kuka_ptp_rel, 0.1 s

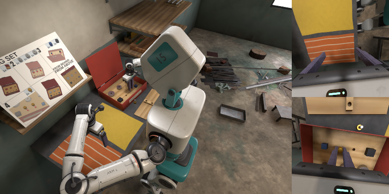R joints 87 50 -96 83 -91 82 -139, 523 -318 59, 0 0 -100, 13 99 0, 21. L joints 111 58 -97 117 -75 96 -31, 390 249 212, 0 0 -100, -100 0 0, 128. Torso joints 369. Base. Camera -41 510 1039, 30 -60 -74, -88 -47 3

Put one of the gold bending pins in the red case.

R: PTP_REL {A1 -0.22, A2 -0.04, A3 -0.06, A4 -0.06, A5 -0.11, A6 -0.24, A7 -0.01}
R: GRIP(0.5)
